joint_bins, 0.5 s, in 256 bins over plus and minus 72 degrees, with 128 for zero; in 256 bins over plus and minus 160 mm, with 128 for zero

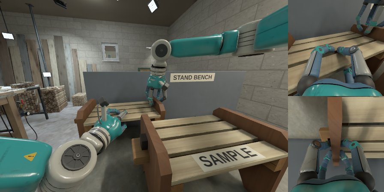R joints 67 73 -65 111 78 -82 31, 468 -339 187, 19 -8 -98, 91 38 14, 25, tips 0 -20 123, 19 0 123, 0 18 123, -19 0 123. L joints 76 7 -104 83 -35 -57 -102, 480 -176 158, 70 -71 -3, -51 -53 68, 11, tips 0 12 121, 13 0 122, 0 -12 120, -10 0 123. Torso joints 485. Base. Head -35 15. Camera 153 -54 328, 79 -56 -26, -58 -81 0

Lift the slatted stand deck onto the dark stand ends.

128 128 128 128 128 128 128 255 128 92 125 178 127 113 129 169 127 79 127 115 128 128 128 128 128 128 128 0 128 128 128 128 128 128 128 128 128 128 128 128 128 128 128 128 128 128
